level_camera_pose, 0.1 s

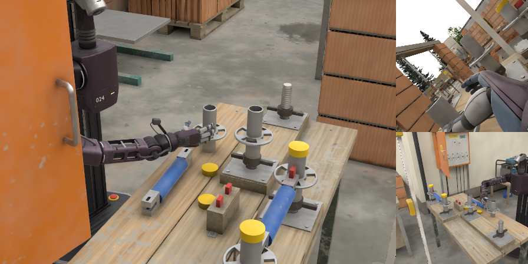R 16 883 1661, 43 -3 90, 90 -10 -43, 74, tips 12 -4 104, 17 83 105, 3 82 105, -11 83 102, -24 83 88. Base. Camera 1744, 0 48 88, 100 -1 0
R504721665543497590590490457074t500500500i500500500m500500500r500500500l500500500 B500500500

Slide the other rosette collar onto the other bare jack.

R506723670541497591591490459074
